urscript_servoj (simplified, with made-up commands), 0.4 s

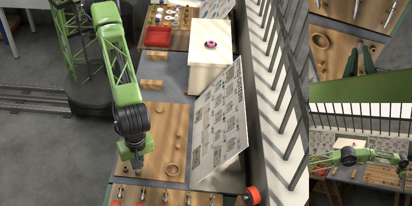R joints 19 80 34 0 66 -6, 1125 -370 852, 0 0 -100, -22 -98 0, 15. Torso joints 783. Base. Camera 1702 -682 1819, -58 39 -71, 58 82 -2
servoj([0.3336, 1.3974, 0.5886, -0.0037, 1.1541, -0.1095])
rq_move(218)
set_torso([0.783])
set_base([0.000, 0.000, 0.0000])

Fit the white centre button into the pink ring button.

servoj([0.3257, 1.3333, 0.6672, -0.0041, 1.1395, -0.1013])
rq_move(237)
